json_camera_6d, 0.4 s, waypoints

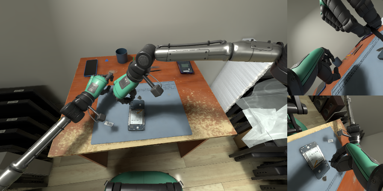R -62 19 502, 8 39 92, -91 41 -9, 0, tips 15 36 125, 21 47 122, 4 52 123, -9 33 67, -19 34 62. L -161 -63 593, 24 -21 95, -37 88 29, 11, tips 17 -29 106, 18 -65 108, 7 -44 74, -10 -40 66, -21 -39 60. Base. Head 0 44. Camera 1258, 0 -60 -80
{"right": {"position": [-0.062, 0.019, 0.502], "rotation": [0.413, 0.822, -0.391, -0.907, 0.411, -0.094], "gripper": 0.000, "thumb": [0.015, 0.036, 0.125], "index": [0.021, 0.047, 0.122], "middle": [0.004, 0.052, 0.123], "ring": [-0.009, 0.033, 0.067], "little": [-0.019, 0.034, 0.062]}, "left": {"position": [-0.161, -0.063, 0.593], "rotation": [0.897, 0.420, -0.138, -0.370, 0.884, 0.287], "gripper": 0.011, "thumb": [0.017, -0.029, 0.106], "index": [0.018, -0.065, 0.108], "middle": [0.007, -0.044, 0.074], "ring": [-0.010, -0.040, 0.066], "little": [-0.021, -0.039, 0.060]}, "base": [0.000, 0.000, 0.000], "head": [0.003, 0.766]}

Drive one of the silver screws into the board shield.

{"right": {"position": [-0.064, 0.019, 0.502], "rotation": [0.133, 0.887, -0.441, -0.980, 0.185, 0.077], "gripper": 0.000, "thumb": [0.015, 0.041, 0.123], "index": [0.021, 0.046, 0.121], "middle": [0.004, 0.050, 0.122], "ring": [-0.009, 0.032, 0.068], "little": [-0.019, 0.033, 0.063]}, "left": {"position": [-0.161, -0.063, 0.593], "rotation": [0.899, 0.413, -0.147, -0.362, 0.888, 0.282], "gripper": 0.011, "thumb": [0.017, -0.028, 0.106], "index": [0.018, -0.065, 0.108], "middle": [0.007, -0.044, 0.074], "ring": [-0.010, -0.040, 0.066], "little": [-0.021, -0.039, 0.060]}, "base": [0.000, 0.000, 0.000], "head": [0.004, 0.766]}
